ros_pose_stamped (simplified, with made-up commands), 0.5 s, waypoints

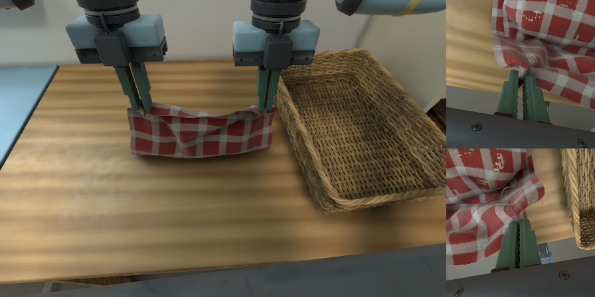R 475 -110 170, -21 1 -98, -8 -100 0, 2. L 488 98 182, -21 0 -98, -7 -100 1, 8. Base. Camera 204 -8 440, 56 -6 -83, -11 -99 0
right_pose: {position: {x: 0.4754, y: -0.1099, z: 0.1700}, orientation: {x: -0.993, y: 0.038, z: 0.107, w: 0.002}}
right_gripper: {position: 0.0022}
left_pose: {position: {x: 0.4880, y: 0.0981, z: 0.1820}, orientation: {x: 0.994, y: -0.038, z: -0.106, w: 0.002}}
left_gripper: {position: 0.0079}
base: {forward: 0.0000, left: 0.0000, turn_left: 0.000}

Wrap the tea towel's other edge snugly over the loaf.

right_pose: {position: {x: 0.5707, y: -0.1131, z: 0.1247}, orientation: {x: -0.995, y: 0.039, z: 0.092, w: -0.002}}
right_gripper: {position: 0.0000}
left_pose: {position: {x: 0.5907, y: 0.0900, z: 0.1329}, orientation: {x: 0.995, y: -0.037, z: -0.092, w: -0.001}}
left_gripper: {position: 0.0062}
base: {forward: -0.0004, left: 0.0004, turn_left: 0.000}
